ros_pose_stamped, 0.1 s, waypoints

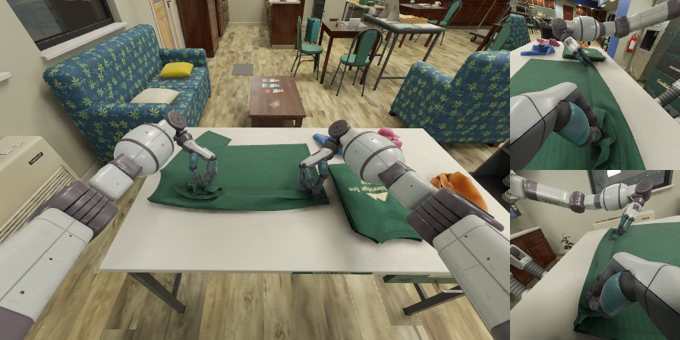R 690 -222 834, -71 1 -70, 2 100 -1, 0, tips 20 48 152, 33 55 152, 6 63 154. L 730 202 840, -64 0 -77, -6 100 5, 0, tips 19 -45 153, 25 -64 155, 6 -60 153. Base. Head 0 45. Camera 202 0 1435, 71 0 -71, 0 -100 0
right_pose: {position: {x: 0.6902, y: -0.2221, z: 0.8341}, orientation: {x: -0.010, y: -0.923, z: 0.000, w: 0.384}}
right_gripper: {position: 0.0000}
right_thumb: {thumb_x: 0.0204, thumb_y: 0.0476, thumb_z: 0.1523}
right_index: {index_x: 0.0330, index_y: 0.0545, index_z: 0.1520}
right_middle: {middle_x: 0.0059, middle_y: 0.0630, middle_z: 0.1540}
left_pose: {position: {x: 0.7296, y: 0.2024, z: 0.8396}, orientation: {x: 0.036, y: -0.939, z: -0.016, w: 0.342}}
left_gripper: {position: 0.0000}
left_thumb: {thumb_x: 0.0192, thumb_y: -0.0454, thumb_z: 0.1532}
left_index: {index_x: 0.0253, index_y: -0.0644, index_z: 0.1550}
left_middle: {middle_x: 0.0057, middle_y: -0.0604, middle_z: 0.1535}
base: {forward: 0.0000, left: 0.0000, turn_left: 0.000}
head: {pan: -0.001, tilt: 0.786}

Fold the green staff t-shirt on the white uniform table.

right_pose: {position: {x: 0.6928, y: -0.2215, z: 0.8331}, orientation: {x: -0.010, y: -0.925, z: 0.003, w: 0.380}}
right_thumb: {thumb_x: 0.0244, thumb_y: 0.0702, thumb_z: 0.1435}
right_index: {index_x: 0.0286, index_y: 0.0453, index_z: 0.1474}
right_middle: {middle_x: 0.0067, middle_y: 0.0556, middle_z: 0.1501}
left_pose: {position: {x: 0.7338, y: 0.2027, z: 0.8384}, orientation: {x: 0.036, y: -0.939, z: -0.016, w: 0.342}}
left_gripper: {position: 0.0008}
left_thumb: {thumb_x: 0.0244, thumb_y: -0.0705, thumb_z: 0.1433}
left_index: {index_x: 0.0287, index_y: -0.0460, index_z: 0.1471}
left_middle: {middle_x: 0.0068, middle_y: -0.0547, middle_z: 0.1498}
base: {forward: 0.0003, left: 0.0002, turn_left: 0.000}
head: {pan: 0.009, tilt: 0.779}
